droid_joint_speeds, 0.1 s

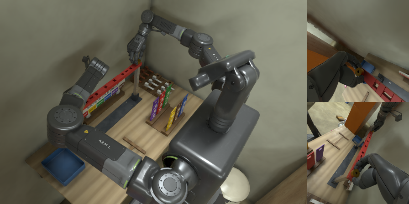R joints 87 44 -84 45 122 -92 -90, 545 -352 314, 0 -1 -100, -5 100 -1, 24, tips 14 27 125, 24 65 126, 6 66 125, -10 40 66, -22 39 60. L joints 97 10 -101 77 69 -105 127, 541 79 314, 0 0 -100, -46 -89 0, 24, tips 15 -27 124, 24 -65 125, 6 -66 125, -10 -40 66, -21 -39 60. Torso joints 375. Base. Camera -45 472 1127, 32 -59 -74, -80 -59 11

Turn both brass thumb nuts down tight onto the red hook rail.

[0.05, 0.75, -0.21, 1.41, -0.47, 1.50, 2.23, 0.95, 0.007, 0.058, -0.021, -0.007, -0.029, -0.009, 0.000, -0.028, -0.011, 0.000, 0.000, -0.010, 0.000, 0.000, -0.010, 0.08, 0.62, -0.03, 0.85, -0.48, 0.97, -1.37, 0.93, 0.000, 0.000, 0.000, 0.000, 0.000, 0.000, 0.000, 0.000, 0.000, 0.000, 0.000, 0.000, 0.005, 0.004, -0.011, 0.000, 0.000, 0.000, 0.00]
